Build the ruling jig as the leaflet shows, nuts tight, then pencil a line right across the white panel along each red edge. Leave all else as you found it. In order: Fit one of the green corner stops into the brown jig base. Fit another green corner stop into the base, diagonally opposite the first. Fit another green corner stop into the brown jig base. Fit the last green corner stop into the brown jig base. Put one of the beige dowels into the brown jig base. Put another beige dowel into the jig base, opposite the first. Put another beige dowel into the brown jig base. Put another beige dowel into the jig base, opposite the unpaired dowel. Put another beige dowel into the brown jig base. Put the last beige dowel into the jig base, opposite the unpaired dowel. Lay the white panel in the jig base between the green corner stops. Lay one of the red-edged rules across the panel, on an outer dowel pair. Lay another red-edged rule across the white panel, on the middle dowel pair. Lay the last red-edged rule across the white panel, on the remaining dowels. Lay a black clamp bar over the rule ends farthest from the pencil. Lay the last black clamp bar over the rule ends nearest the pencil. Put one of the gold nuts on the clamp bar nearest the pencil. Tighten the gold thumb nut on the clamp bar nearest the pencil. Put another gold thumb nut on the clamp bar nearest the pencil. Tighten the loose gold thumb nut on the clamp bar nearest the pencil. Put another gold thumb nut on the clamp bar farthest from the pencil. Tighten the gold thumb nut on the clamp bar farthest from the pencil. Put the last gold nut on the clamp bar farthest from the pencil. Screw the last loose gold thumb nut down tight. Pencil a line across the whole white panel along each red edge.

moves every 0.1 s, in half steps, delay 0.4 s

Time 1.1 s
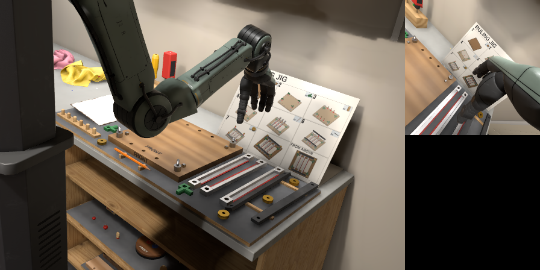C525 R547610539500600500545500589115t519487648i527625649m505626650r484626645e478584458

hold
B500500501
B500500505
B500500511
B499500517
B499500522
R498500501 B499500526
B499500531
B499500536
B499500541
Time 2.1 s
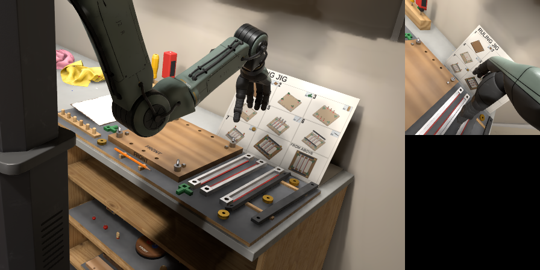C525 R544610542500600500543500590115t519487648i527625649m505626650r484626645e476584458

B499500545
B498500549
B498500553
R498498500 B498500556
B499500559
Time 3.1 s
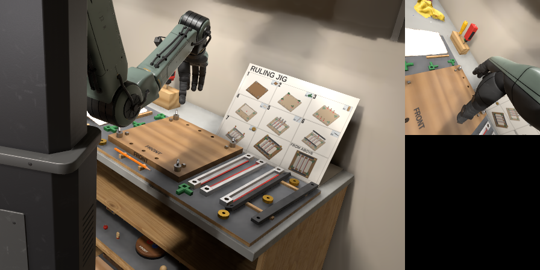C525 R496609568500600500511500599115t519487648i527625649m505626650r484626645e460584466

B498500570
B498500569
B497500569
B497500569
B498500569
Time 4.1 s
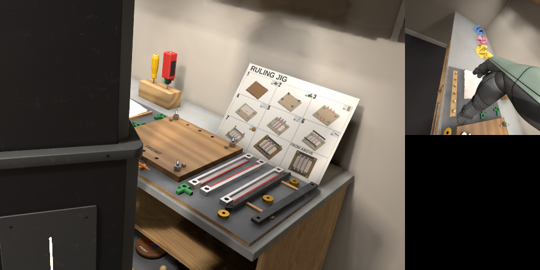C525 R412609572500600500460500592115t519487648i527625649m505626650r484626645e432584467

B498500555
B498500552
B499500548
B499500544
B499500539
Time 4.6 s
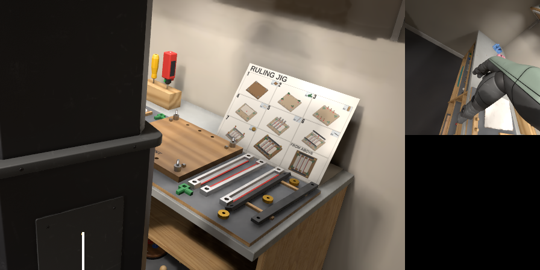C525 R375609560500600500439500579115t519487648i527625649m505626650r484626645e419584462

B499500535
R502500500 B499500530
B499500525
B499500520
B499500515
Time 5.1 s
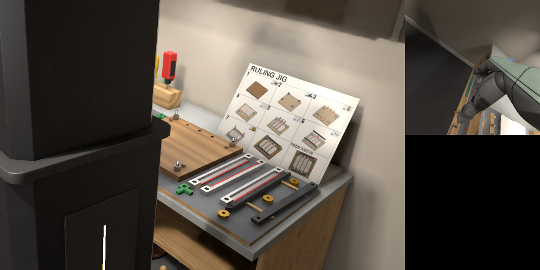C525 R350610545500600500426500567115t519487648i527625649m505626650r484626645e411584457

R501500502 B500500509
B500500504
B503500501
B511500500
B520500499
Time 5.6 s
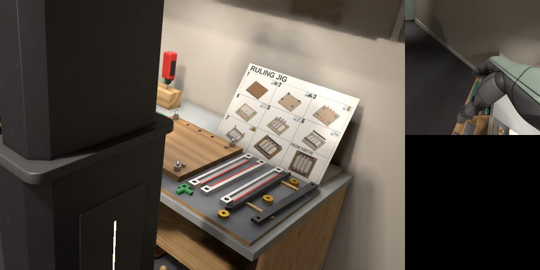C525 R339610536500600500420500561115t519487648i527625649m505626650r484626645e407584453

B529500499
B537500499
B544500499
B549500499
B554500499
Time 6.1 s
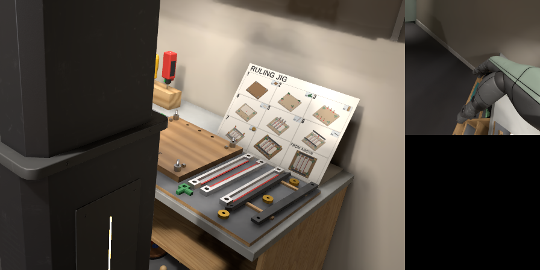C525 R335609538500600500420500560115t519487648i527625649m505626650r484626645e403584456

B558500499
B560500499
B561500500
B561500500
B558500500
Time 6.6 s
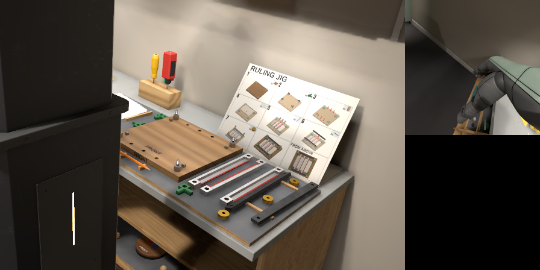C525 R315609553500600500420500560115t519487648i527625649m505626650r484626645e384584471

B554500500
B550500500
B545500500
B537500500
B529500500
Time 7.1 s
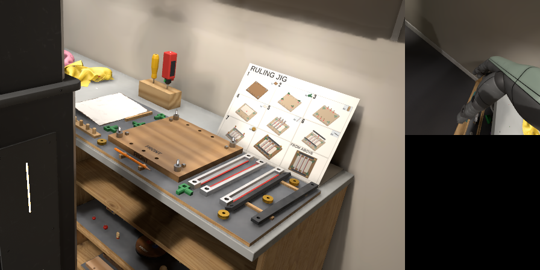C525 R288610573500600500420500560115t519487648i527625649m505626650r484626645e357584491

B521500500
B512500500
B504500499
B500500497
B500500493
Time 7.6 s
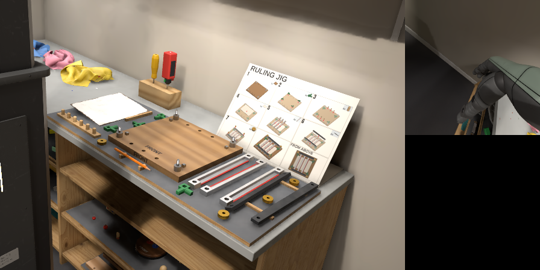C525 R270610587500600500420500560115t519487648i527625649m505626650r484626645e339584504

B500500487
B500500482
B500500478
R502500500 B500500474
B500500469
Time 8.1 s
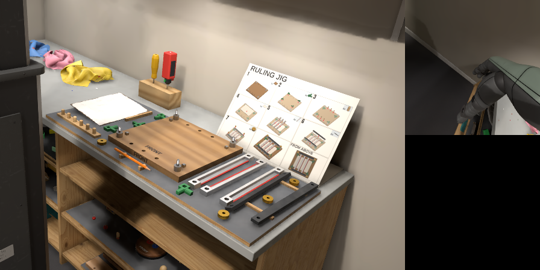C525 R269609590500600500421500561115t519487648i527625649m505626650r484626645e337584507

B500500465
B500500461
R502500500 B500500458
B500500454
B500500450
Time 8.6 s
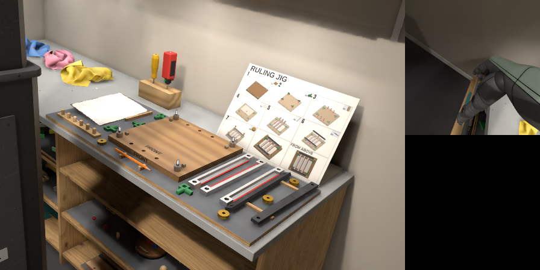C525 R281610599500600500427500568115t519487648i527625649m505626650r484626645e341584510

B500500447
B500500444
B500500441
B500500438
B500500436
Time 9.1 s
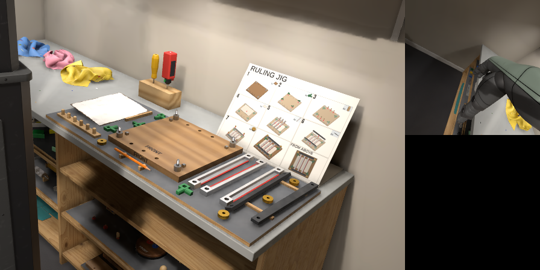C525 R303610611500600500437500578115t519487648i527625649m505626650r484626645e350584514

B500500435
B500500433
B500500431
R502500500 B500500430
B500500430
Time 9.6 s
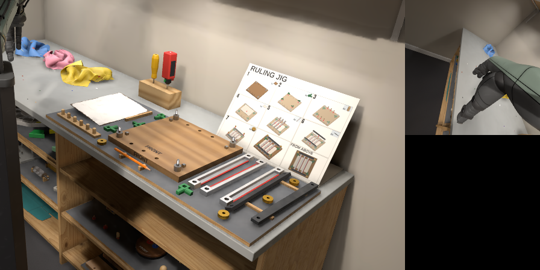C525 R341610623500600500459500591115t519487648i527625649m505626650r484626645e362584518

B500500430
B500500429
B500500430
B500500431
B500500431
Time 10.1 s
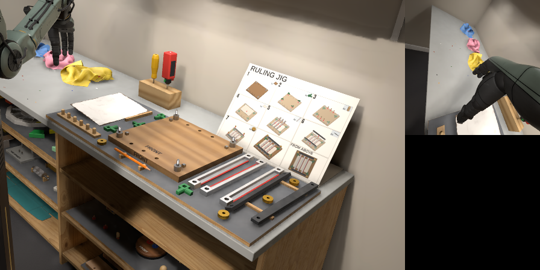C525 R384610625500600500484500599115t519487648i527625649m505626650r484626645e377584518

B500500431
B500500433
B500500435
B500500438
B500500440
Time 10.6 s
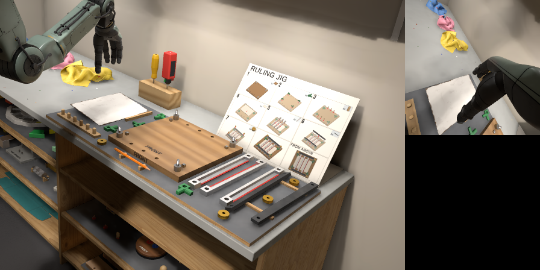C525 R427610616500600500510500599115t519487648i527625649m505626650r484626645e391584515

B500500442
B501500445
R498498501 B501500448
B500500452
B499500455
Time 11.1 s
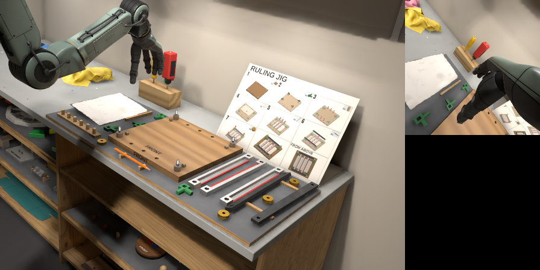C525 R463610598500600500534500594115t519487648i527625649m505626650r484626645e403584509

B500500459
B500500463
B500500467
B500500471
B500500476
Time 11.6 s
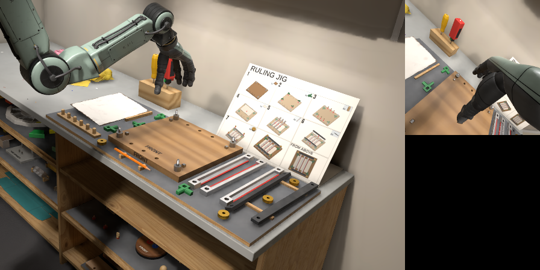C525 R485610580500600500551500586115t519487648i527625649m505626650r484626645e412584502

B500500480
B500500484
R498500501 B500500489
B500500494
R500500502
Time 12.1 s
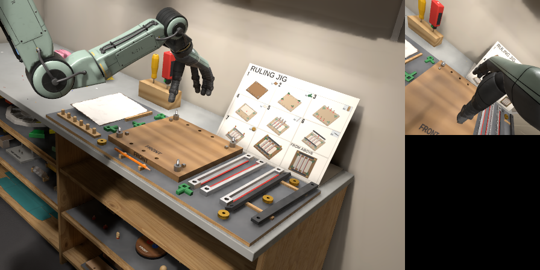C525 R501610563500600500562500579115t519487648i527625649m505626650r484626645e416584497

hold
hold
hold
Ri499500500m500496500
Ri497500500m500472496r500482501
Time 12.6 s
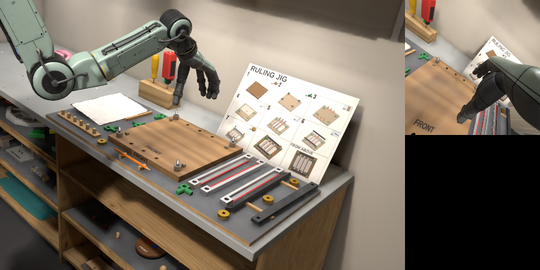C525 R504610558500600500565500576115t519487648i527625649m505626650r484626645e417584495

Ri494500500m501440475r500449490
Ri494500499m502439453r502427457
Rm502461450r503445438
Rm502485470r503477448
Rm501496489r501497475
Rm500498493
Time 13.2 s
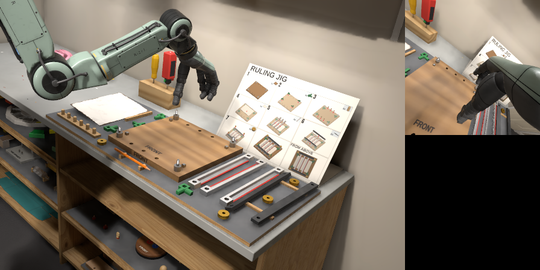C525 R504610559500600500565500576095t519487648i523625649m506578635r484588641e417584495

Rt500501500i499500500r500500498
R484486508t500504501i499497500m500500496
R463466518t500507501i499494500
R435460531500502500500t500509501i500491500
R413466542t500511500i500491499
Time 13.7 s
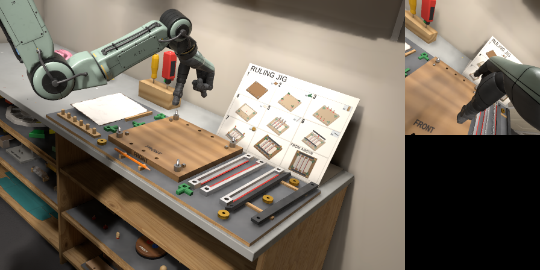C525 R504610559500600500565500576080t520487648i520620650m508553592r487548580e417584495

R399476549t500511500i500490500
R399484549500502502500t500511500i500490496
R411492542500502502500t500510499i500490491
R430498534t500510494i500496495
R458500520t500508493i500497497
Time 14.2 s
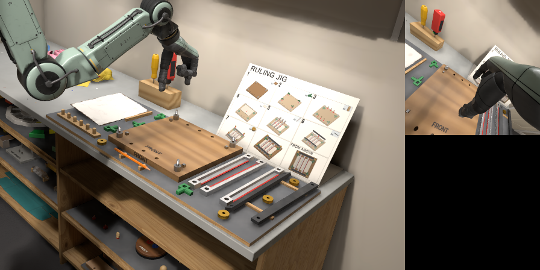C525 R488601566501600500566499576061t520500649i519608650m508553589r487549580e412585496

R484500508t500511501i501489497m500500498r500500498
Rt499496503i500498496m500500501r499500500
Rt500499497m500500501r500500501
Rt500504494i500500501m500500501r500500501
Rt501518493i502487499m500500496r500500497
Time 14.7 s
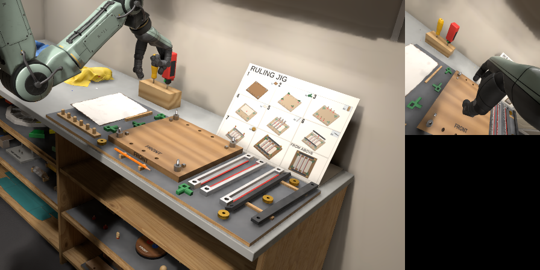C525 R470600575501600500566500575041t520515644i519598644m508553589r487549580e402587496

R500502500t500499496i500502500m500499500r500500499
R500510500t500500501i500499498m500500499r500500499e500510500
R500522500t499490501i498509501m500500502r500500502e500522500
R500534500t499496499i499505500e500534500
R500544500e499540498
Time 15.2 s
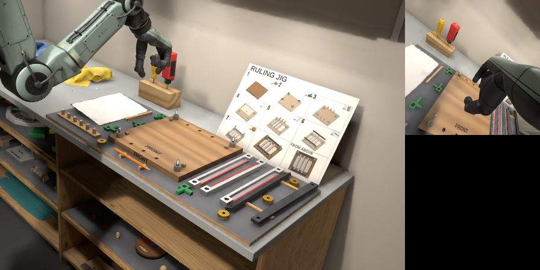C525 R469600575500600500566500575024t520526640i521586640m508553588r486549578e402587496

R500554500e495544495
R500548500t500499499e497542497
R500540500e498540500
R500538500e500540500
R500540500e500540500
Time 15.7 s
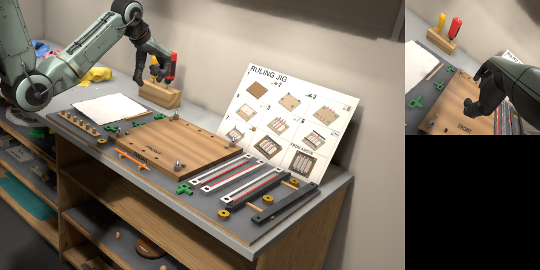C525 R469609575500600500566500575038t519517639i520596640m508552589r486549580e402594496

R500538500e500540500
R500538500e500540500
R500538500e500540500
R500538500e500540500
R500538500e500540500
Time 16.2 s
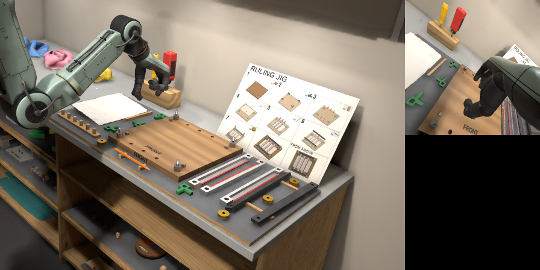C525 R469621575500600500566500575039t519517638i520596640m508552589r486549580e402605496

R500538500e500540500
R500538500e500540500
R500538500e500540500
R500530500e503538503
R500518500e505530505
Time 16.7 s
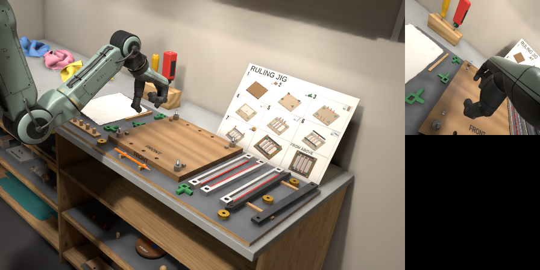C525 R469631575500600500566500575039t519517638i520596640m508552589r486549580e402616496

hold
hold
hold
hold
R500502500
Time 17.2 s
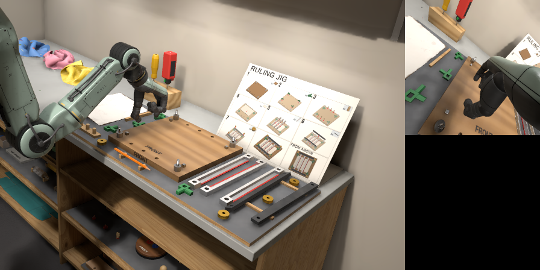C525 R469639576500600500566500575039t519517638i520596640m508552589r486549580e402626496

R499500506t501503496i501497496
R487496526502502499500t502506490i502494490
R478500548503504497500t502509491i502491491
R468520572503504495500t502510495i502491495
R463536582505504495500t500502501i500498500r500500499
R466540572505502495500t500496501i500499500r501500500
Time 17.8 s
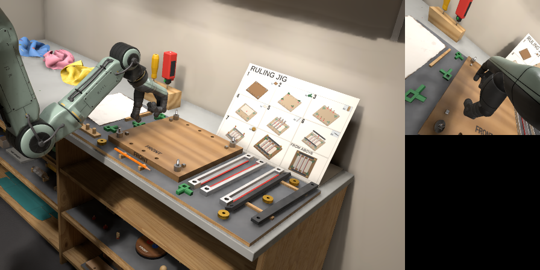C525 R469639576500600500566500575037t520517638i520595639m508552589r486549580e403627497

R475532551505502497500t500497499i500498500r501500500
R487518526t501501498r500500501
Rt501503499
Rt500505500i500499500
Rt500505499i501494498m500500499r500500499
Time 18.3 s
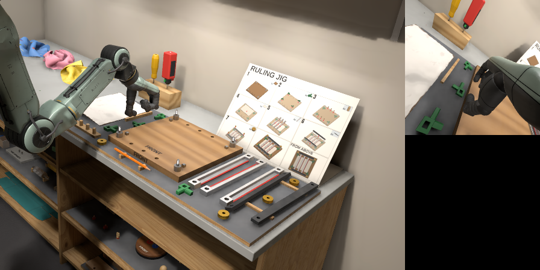C525 R461645594504600503569495573025t521525630i522586631m508552589r487549579e400626502

Rt500499500i500499500m500500501
Rt500501500i500501500r500500499
Rm500500501r500500501
R500500498r500500501
hold
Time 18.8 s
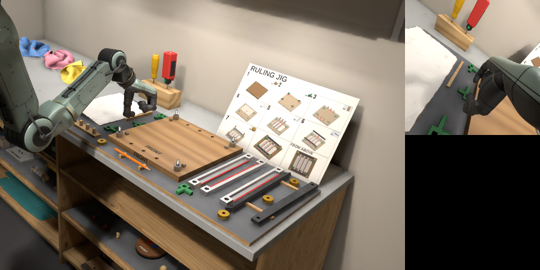C525 R460647597504600504569494572021t522528629i523583630m508552589r487549580e399626502

hold
R490524508
R482546514500498500500t500504500i500496500
R484548513t500505500
R492538508i500495500
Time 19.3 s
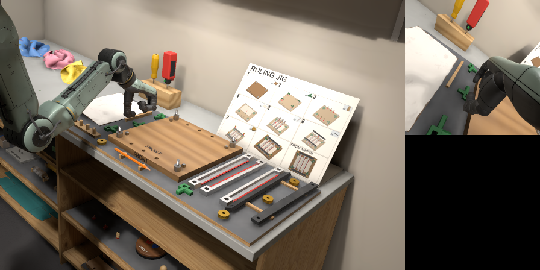C525 R460647597504600505569494572019t522530629i523583630m508552590r487549580e399626502

R495526503i501495500
R498516500t500501500i501495500
R500508500t500502500i501495500
Rt500503500i500495500
Rt500503500i500495500
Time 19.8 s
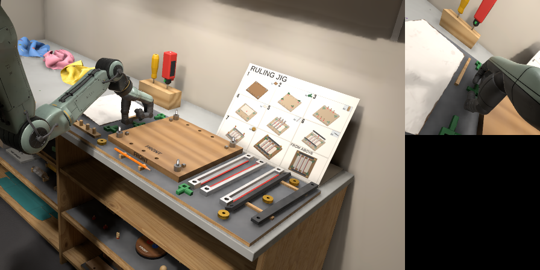C525 R457656599504600504568494573013t522534629i523579630m508552590r487549580e397627500

Rt500503500i500495500
Rt500503500i501495500
Rt500503500i501495500
Rt500504500i501495500
R500500500t500501499i500499499m500500499r500500499
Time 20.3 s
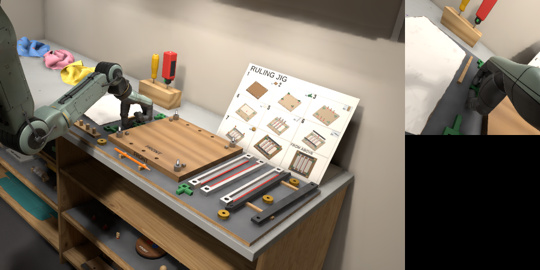C525 R457658599504600505568494573005t522537628i524571630m508552590r487549580e397627499

R500490500t500503498i500497497m500500497r500500497
R503476495t501505497i501495496m500499496r500500496
R516456475m500500496
R531446450t501507498i501494498m500500496r500500497
R548454423m500500496r500500497
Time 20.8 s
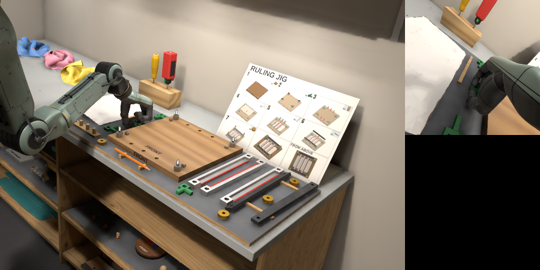C525 R457658599504600505568494573001t522540629i525567631m508552590r487549580e397627500

R561468404500498500500m500500496r500500497
R567478395m500500496r500500497
R568484391i501493496m500500496r500501497
R568490391498498500500
R568494391m500501497r500501497
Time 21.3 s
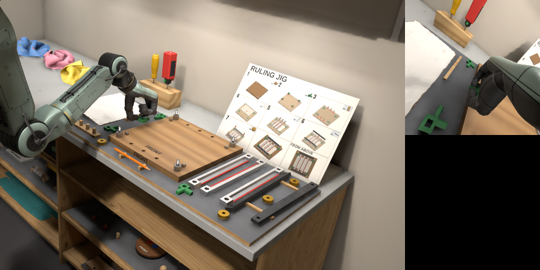C525 R463648589504600505568494573000t522540628i525566631m508552584r487549575e398627497

R568498391
R568504393
R568510393498500500500m500501499r500501498
R565514397
R551524418
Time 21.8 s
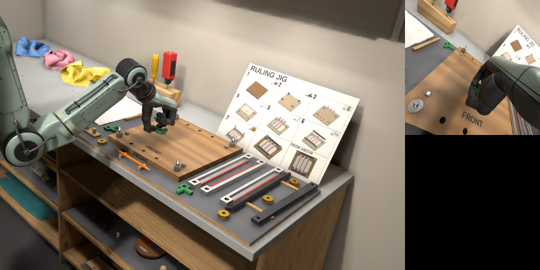C525 R481644560504600505567493574000t522540629i525566631m508552578r487550570e399628488

R535530443498500500500
R517522471
R506508491498500500500
hold
hold
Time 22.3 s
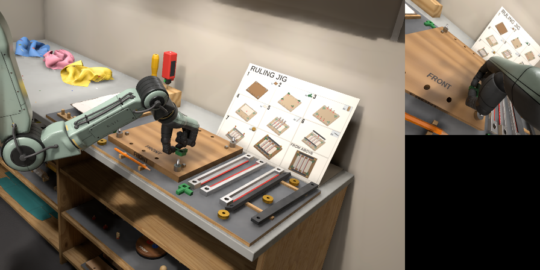C525 R498647532504600506566493574001t522540629i525566631m508554576r487551567e404628483

R499498504496500493500
R501500504493500486500
R499504504495500488500
R498508501
R500510500
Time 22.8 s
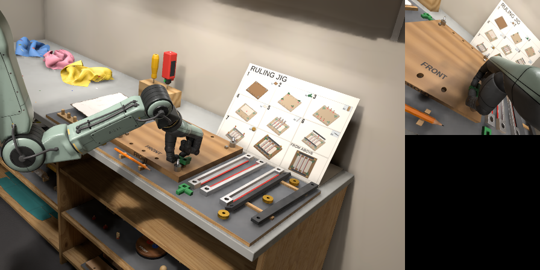C525 R501650528504600505566494575001t522540629i525566631m508554576r487551567e405628482

R502512499
R500510500
R500508500
hold
hold
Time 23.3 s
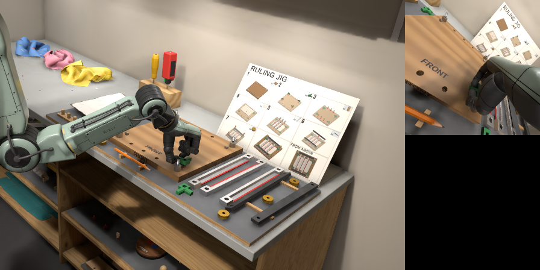C525 R501651529511599501566492575001t522540629i525566631m508554576r487551567e401628482

R500502500t501505498i501495498r500501500
Rt500502499i500498499r500501500
Rt500499500i500501500r500499500
R500498500r500499500
R500490500t500499500i500501500
